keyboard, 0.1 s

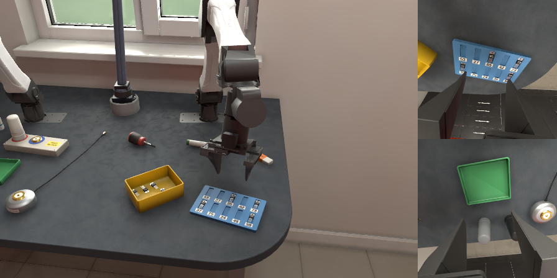R -590 454 673, 2 100 3, 100 -2 -4, 75. L 59 495 616, -12 95 -30, 94 1 -35, 66. Camera 1394, 0 55 84, 100 0 0

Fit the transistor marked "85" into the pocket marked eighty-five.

L> a1 r8 w4 z9
